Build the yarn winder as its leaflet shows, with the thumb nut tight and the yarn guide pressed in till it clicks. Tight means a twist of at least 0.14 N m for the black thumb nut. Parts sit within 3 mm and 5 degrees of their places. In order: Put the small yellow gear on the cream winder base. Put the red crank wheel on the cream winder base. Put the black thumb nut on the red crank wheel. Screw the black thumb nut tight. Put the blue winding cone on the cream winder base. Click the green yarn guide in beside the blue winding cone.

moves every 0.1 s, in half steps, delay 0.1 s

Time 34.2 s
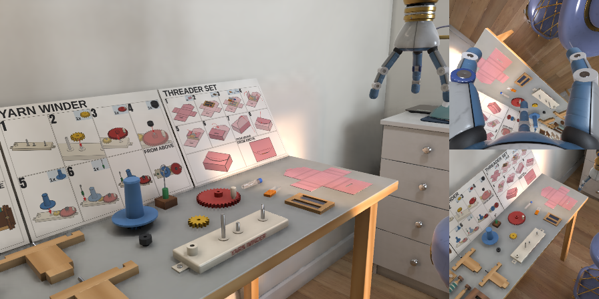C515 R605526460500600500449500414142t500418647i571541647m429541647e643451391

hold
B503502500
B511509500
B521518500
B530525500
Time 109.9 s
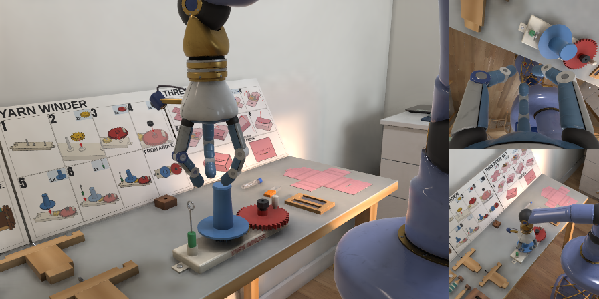C515 R496548392500600499581500559032t500476646i521512646m479512646e566458361

done
